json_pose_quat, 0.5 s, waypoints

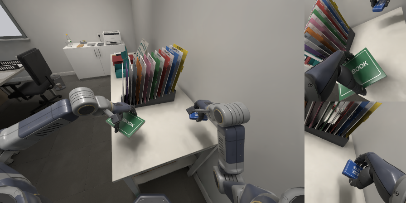R 475 -234 969, 21 -3 -98, 97 -11 21, 51, tips 13 18 124, 21 85 126, 4 84 125, -13 85 122, -28 84 110. L 432 131 966, 0 0 -100, -82 58 0, 96, tips 15 16 121, 21 -111 122, 4 -110 124, -13 -110 120, -28 -102 103. Base. Head 0 41. Camera 117 1 1377, 75 0 -66, 0 -100 0
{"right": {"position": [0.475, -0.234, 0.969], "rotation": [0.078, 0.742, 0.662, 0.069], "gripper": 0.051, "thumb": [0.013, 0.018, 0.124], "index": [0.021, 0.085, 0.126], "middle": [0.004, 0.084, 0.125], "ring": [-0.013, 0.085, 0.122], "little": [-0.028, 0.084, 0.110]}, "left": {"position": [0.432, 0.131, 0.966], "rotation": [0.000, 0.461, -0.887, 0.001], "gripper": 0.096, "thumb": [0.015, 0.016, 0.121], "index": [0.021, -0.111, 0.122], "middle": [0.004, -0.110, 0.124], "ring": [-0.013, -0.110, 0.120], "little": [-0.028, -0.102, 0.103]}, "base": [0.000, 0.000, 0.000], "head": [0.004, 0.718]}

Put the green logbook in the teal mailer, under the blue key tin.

{"right": {"position": [0.476, -0.233, 0.969], "gripper": 0.036, "thumb": [0.013, 0.040, 0.119], "index": [0.021, 0.081, 0.126], "middle": [0.006, 0.068, 0.122], "ring": [-0.013, 0.080, 0.121]}, "left": {"position": [0.433, 0.131, 0.967], "thumb": [0.014, -0.013, 0.127], "index": [0.021, -0.092, 0.127], "middle": [0.004, -0.100, 0.124], "ring": [-0.013, -0.104, 0.122], "little": [-0.028, -0.103, 0.103]}, "base": [-0.006, 0.020, -0.022]}
